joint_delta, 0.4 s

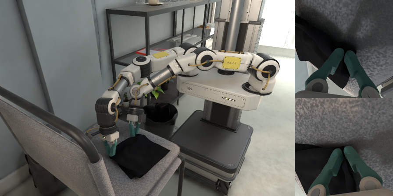R joints 36 94 81 53 99 -68 16, 640 -220 479, 18 17 -97, 0 -98 -17, 2. L joints -52 73 -6 49 -26 53 -21, 503 -209 483, 43 18 -88, -90 0 -44, 2. Torso joints 292. Camera 1052 268 1075, -71 -51 -49, -58 81 -2

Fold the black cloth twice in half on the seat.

R536535545491551517450498 L500505501491501505499498
